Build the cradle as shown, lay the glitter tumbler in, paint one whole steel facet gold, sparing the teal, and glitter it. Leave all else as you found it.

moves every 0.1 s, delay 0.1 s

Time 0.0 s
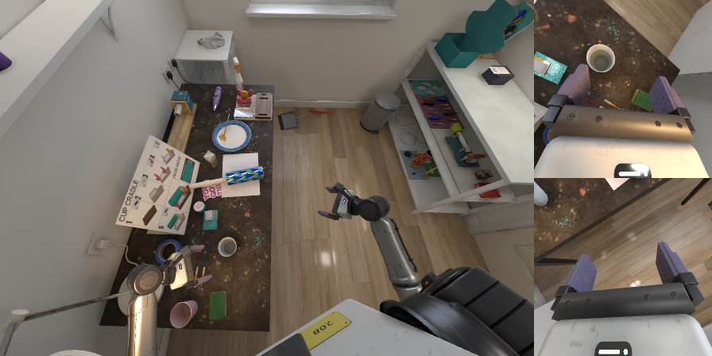C565 R556674304440572535541490591094e604650209 L443677249566572522541490409094e425653159 E475565

hold
E510502
E535505
E566510
E588513
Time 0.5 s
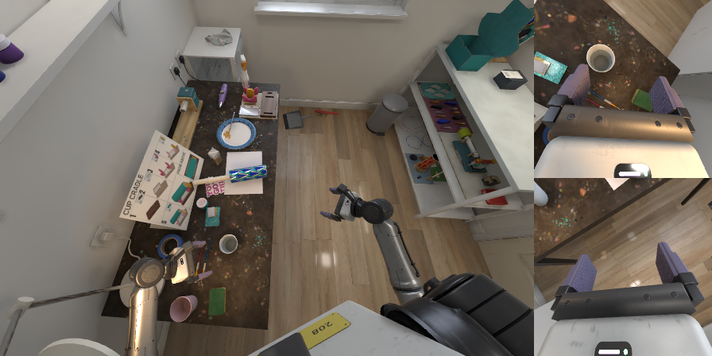C565 R559673302441572538544490589094e604649206 L444676251567572519538490408094e423652162 E481566

E589514
E567510
hold
hold
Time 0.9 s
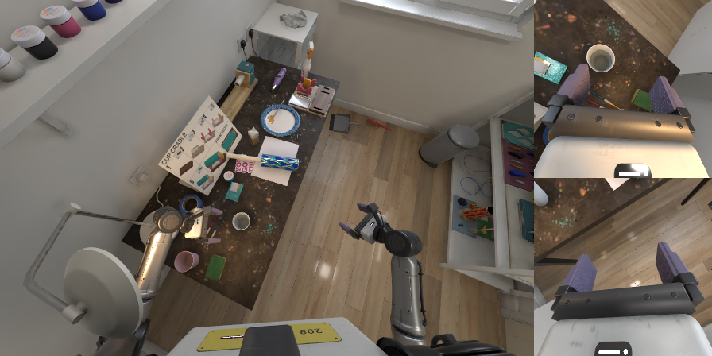C569 R580675277458572556573490568094e588651171 L455678270569572495503490401094e403654194 E498568

hold
hold
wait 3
B500500505
B500500518
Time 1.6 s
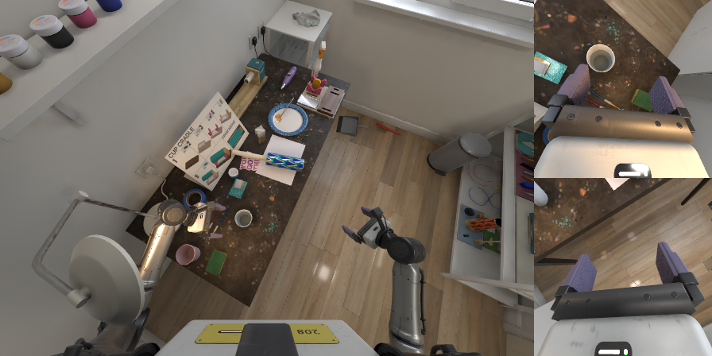C570 R585674274460572557575490566094e590650168 L459677271569572493500490401094e406653195 E500569

B500500534
B500500550
B500500561
B500500569
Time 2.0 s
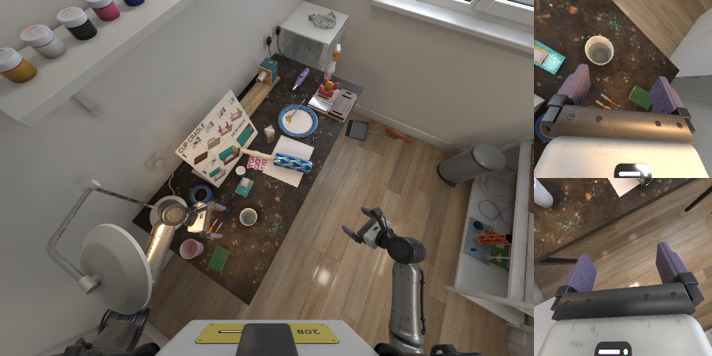C568 R579672277459572557574490566094e585647170 L453674272569572493501490401094e400651197 E500569

B500500573
B500500573
B500500569
B500500559
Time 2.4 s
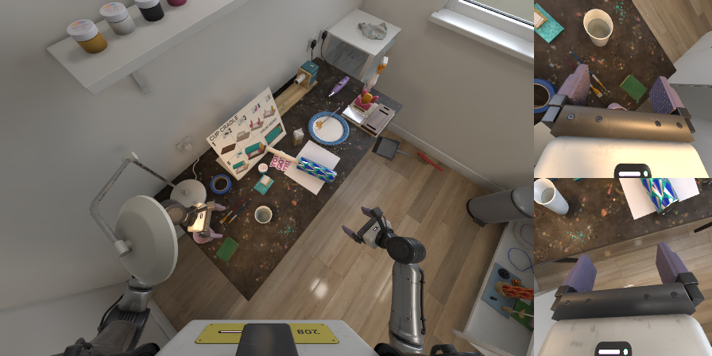C568 R573674280458572556573490568094e582650175 L448677272569572495503490401094e396653193 E500569

B500500547
B500500532
B500500516
B502498505
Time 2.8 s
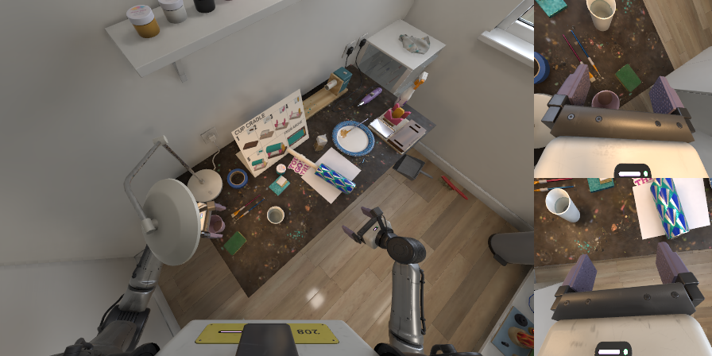C569 R581672275460572557574490566094e587648169 L455675271569572493501490401094e403651195 E500569

B506493502
B511486506
B516479510
B520473513
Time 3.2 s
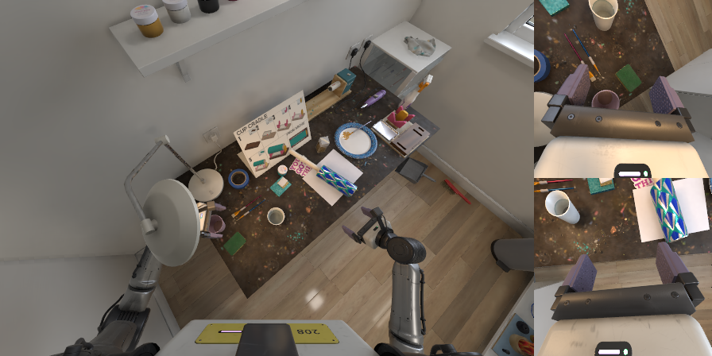C569 R584672276460572557575490565094e590648171 L458675272569572493500490401094e406651198 E500569

B524467516
B529462518
B532456521
B534451523
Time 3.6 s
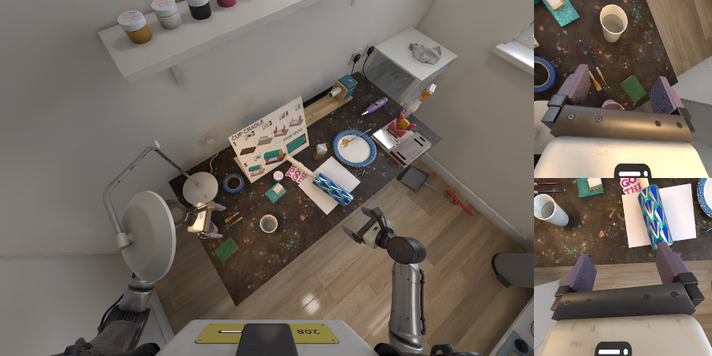C569 R581671280460572557575490565094e585647174 L455674277569572492500490401094e401650203 E500569

B536447524
B538443526
B538440527
B537437528
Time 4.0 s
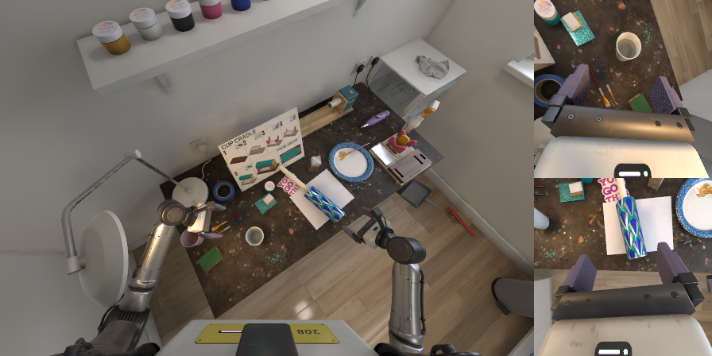C569 R585673277459572557574490566094e594649174 L459676273569572493501490401094e410652198 E500569

B537435528
B536434528
B534434528
B532435527
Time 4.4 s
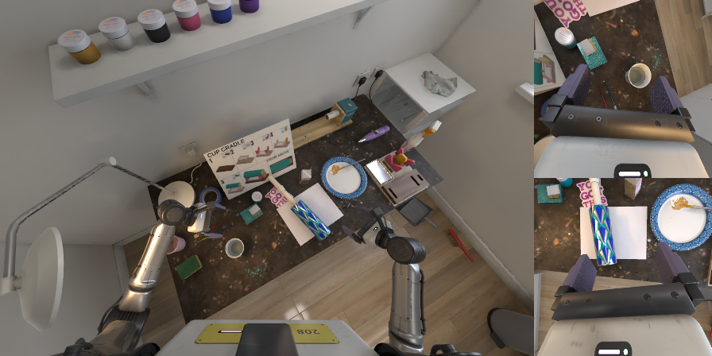C569 R588671281459572557574489567094e598647177 L462674276569572494502490401094e413650201 E500569

B531437527
B528440525
B524443524
B520447521
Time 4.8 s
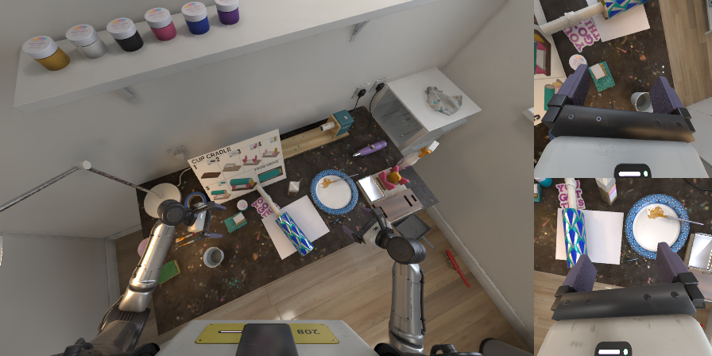C569 R588671280459572556574490567094e598647175 L462674274569572494502490401094e413650198 E500569

B518453519
B516459517
B513465515
B509471512
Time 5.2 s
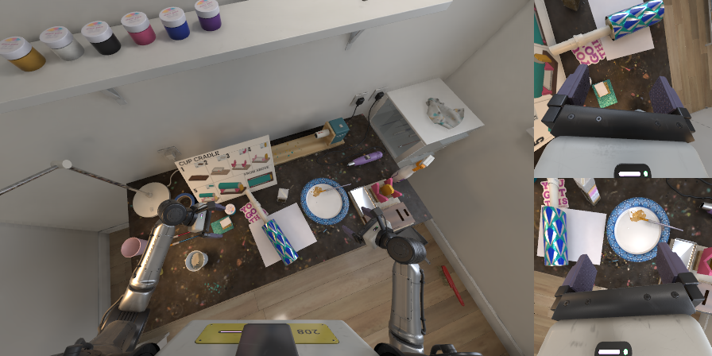C568 R585672278460572557575490565094e591648173 L459675276569572492499490401094e407651201 E500569

B506479508
B504487505
hold
hold
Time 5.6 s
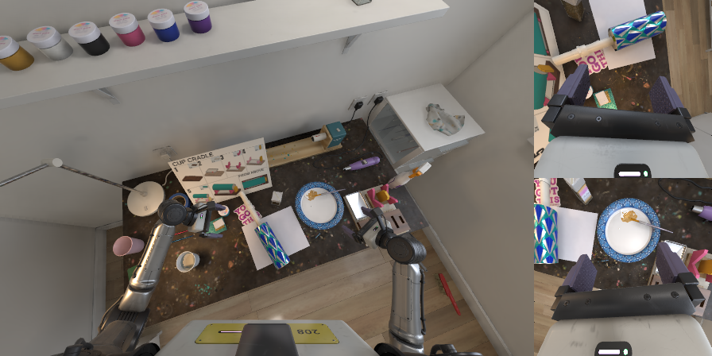C569 R579672273461572558576490564094e582648166 L453675271569572492499490401094e398652197 E500569

hold
hold
hold
hold
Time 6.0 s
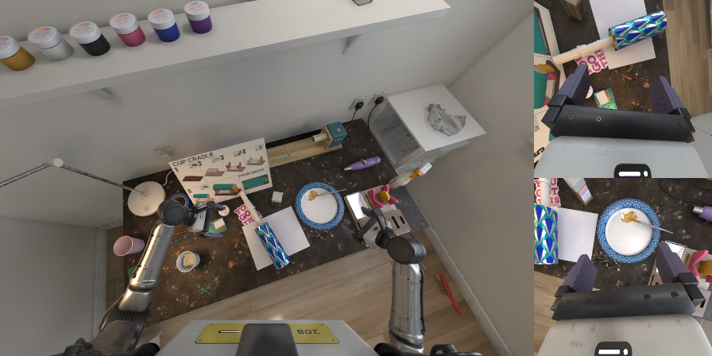C569 R578673272461572558576490564094e581648166 L452675271569572491498490401094e397652197 E500569

hold
R492498504502497498500
R483496510505493495500
R467492519509487491500
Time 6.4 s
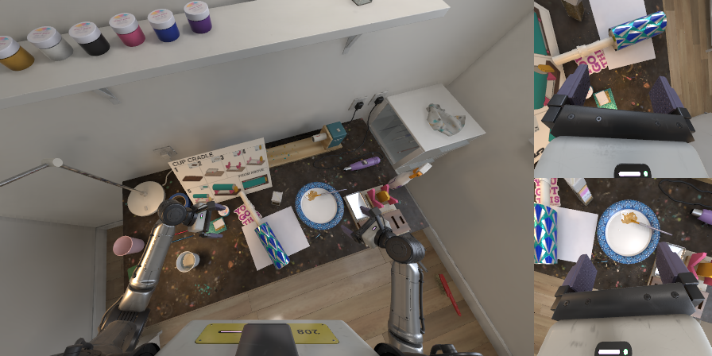C569 R576672273461571558574487566094e581649166 L452675271569572491498490401094e397652197 E500569

R455489525512481487500
R447487530514478484500
R445486531515477483500
R443486531516476483500
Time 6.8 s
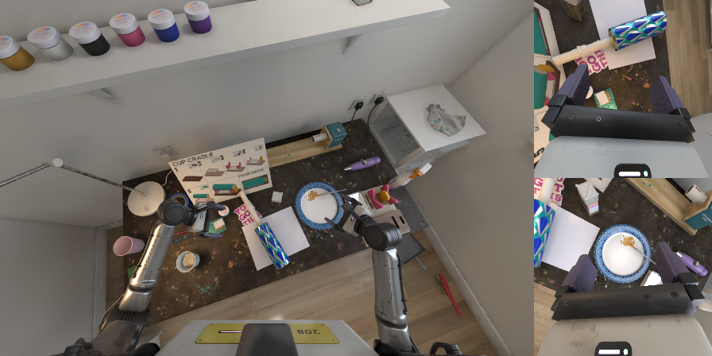C569 R555667286458569559545459579094e580654179 L452675271569572491498490401094e397652197 E500569

R444485530516476484500
R447482526517476485500
R450478521518476485500
R454474515520476486500
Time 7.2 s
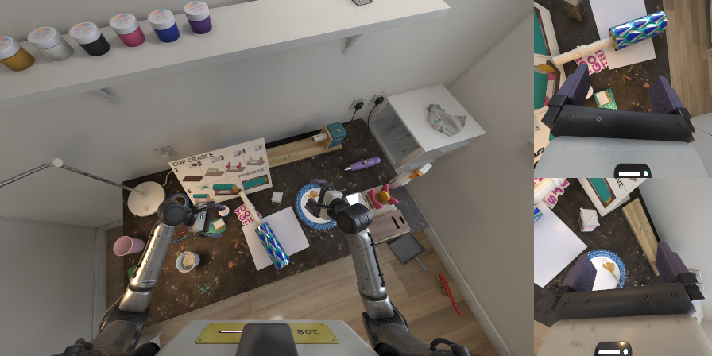C569 R535661296454565560510437577094e579657192 L452675271569572491498490401094e397652197 E500569

R455470511521475487500
R457469509521475487500
R458469508521475487500e508495542
R458470508522475487500e506493545
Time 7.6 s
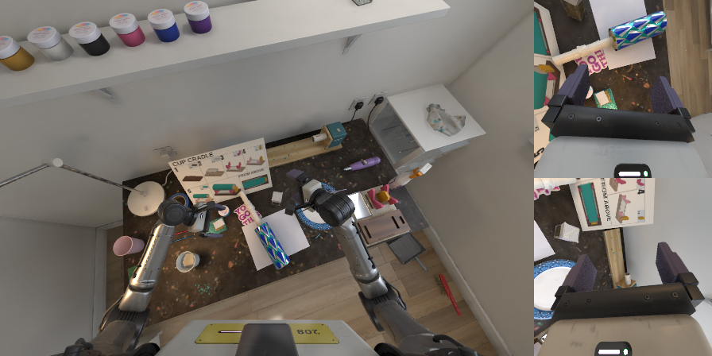C569 R515647301444556560468418547094e581656212 L452675271569572491498490401094e397652197 E500569

R459470507522476487500e504492546
R464473504522477486500e503490543
R470476502522478485500
R475480499523479484500
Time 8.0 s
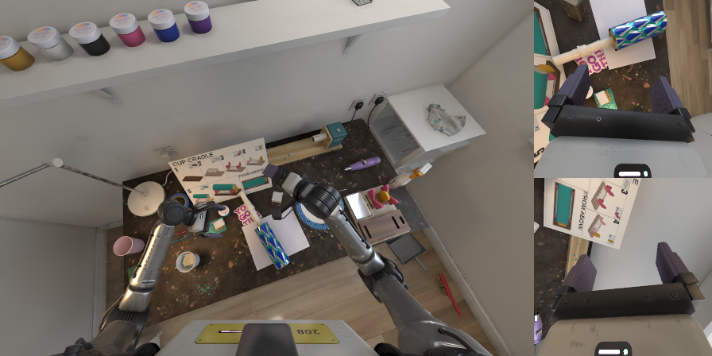C569 R500636303435551557441419505094e583652229 L452675271569572491498490401094e397652197 E500569

R478482497523479484500
R480483496523480484500
R480483497524480484500
R480483496524480484500
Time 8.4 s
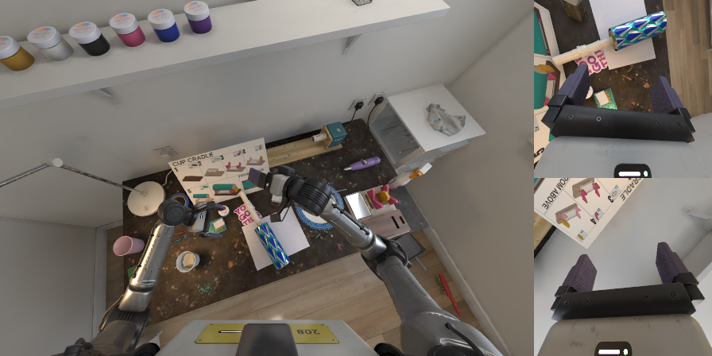C569 R491629302431548554429441462094e585646243 L452675271569572491498490401094e397652197 E500569

R481484496524480483500
R485485497523481483500
R488488498523481483500
R493491499524482482500
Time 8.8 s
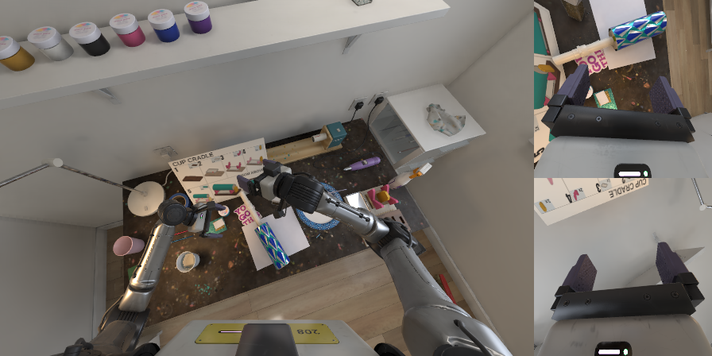C569 R484623301428548551434477428094e587637256 L452675271569572491498490401094e397652197 E500569

R497494500524483481500
R499495500524483481500
R500495500524483481500
R500495500524483481500
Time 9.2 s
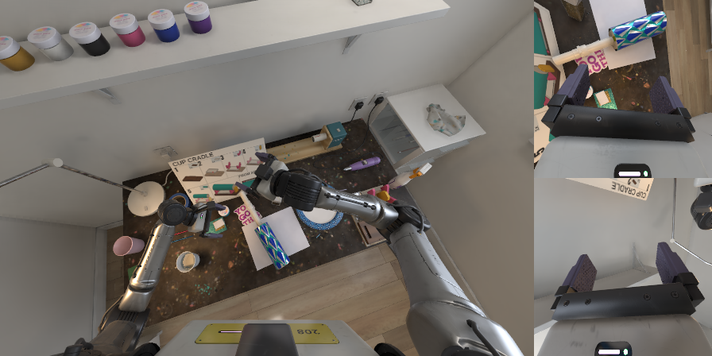C569 R483621301429550550454521414094e591627266 L452675271569572491498490401094e397652197 E500569

R500495500524484481500
R502496501524484481500
R504496503523484480500
R508496506523484479500
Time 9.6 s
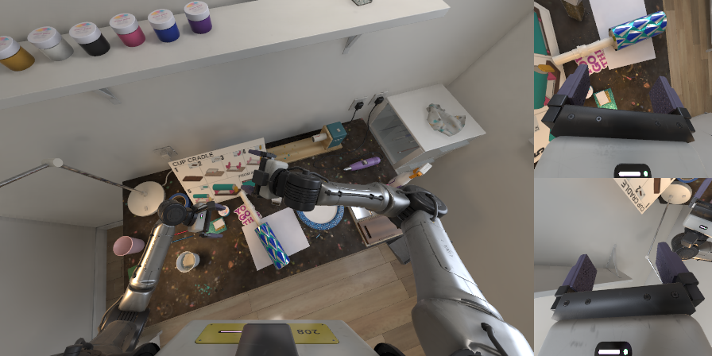C569 R484619301431552551481555419094e593619271 L452675271569572491498490401094e397652197 E500569

R512496508523484479500
R516496509522485478500
R518496510522485478500e515462510
R518496511522485478500e514463508
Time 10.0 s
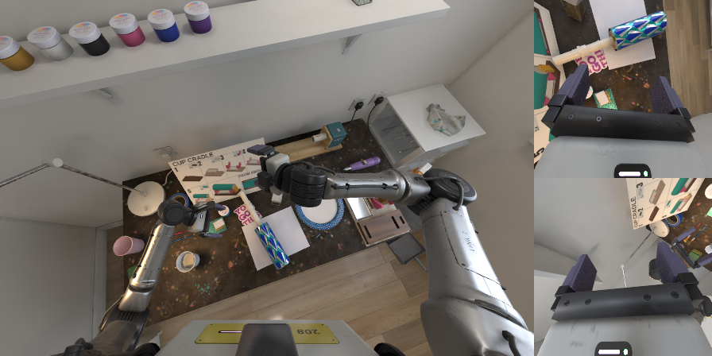C569 R489617304436555554518578441094e598605277 L452675271569572491498490401094e397652197 E500569

R518496512523486477500e513466506
R518495511522486477500
R519495512522486477500
R523493512521486476500
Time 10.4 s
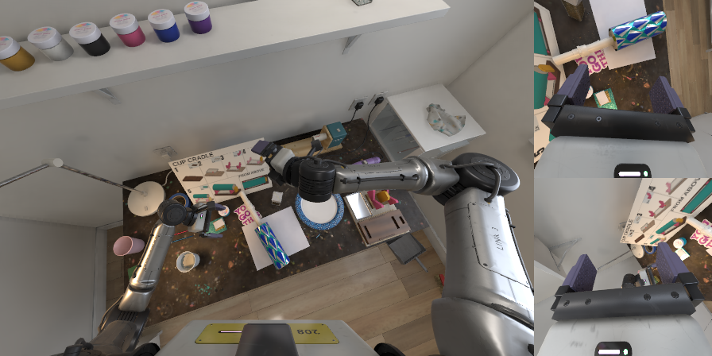C569 R497615309444557560558579480094e605587280 L452675271569572491498490401094e397652197 E500569

R527491513520486475500
R530488515520487474500
R532487516519488474500
R533486515519488473500
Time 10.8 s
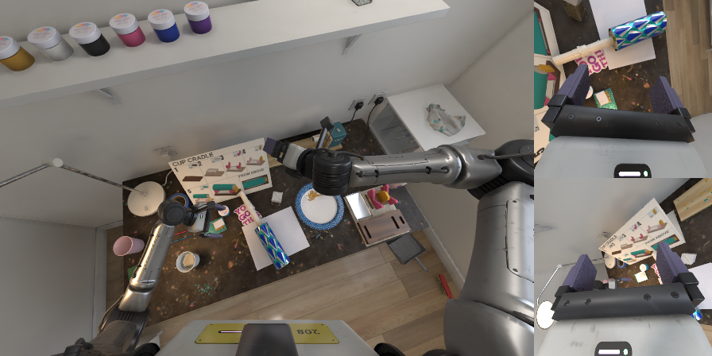C569 R510611315453558567584553513094e612573277 L452675271569572491498490401094e397652197 E500569

R533485515519488473500
R532486515519489474500
R530487515517490476500
R523490511513492482500
